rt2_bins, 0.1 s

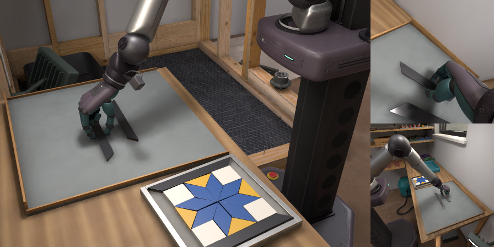R 638 -29 25, 0 0 -100, 100 0 0, 12, tips 15 27 125, 15 65 126, 6 43 74, -10 40 66, -22 39 60. Base. Camera 794 858 650, -34 -75 -57, -91 41 0

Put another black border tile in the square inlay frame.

0 128 128 128 128 128 128 255 128 130 128 128 126 128 128 128 127 128 129 126 129 129 127 128 128 128
